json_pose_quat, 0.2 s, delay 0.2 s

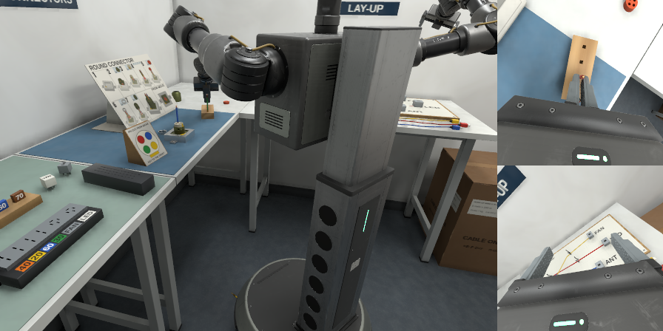R 106 -813 1259, 45 -76 -47, -89 -35 -29, 110. L 716 -13 935, 42 -26 -87, -52 -85 0, 5. Base. Camera -505 700 1292, 70 -56 -45, -62 -79 1
{"right": {"position": [0.106, -0.813, 1.259], "rotation": [0.175, 0.666, -0.541, 0.482], "gripper": 0.110}, "left": {"position": [0.716, -0.013, 0.935], "rotation": [0.068, 0.931, -0.262, 0.247], "gripper": 0.005}, "base": [0.000, 0.000, 0.000]}

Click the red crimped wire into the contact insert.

{"left": {"position": [0.716, 0.008, 0.986], "rotation": [0.067, 0.931, -0.260, 0.247], "gripper": 0.000}}
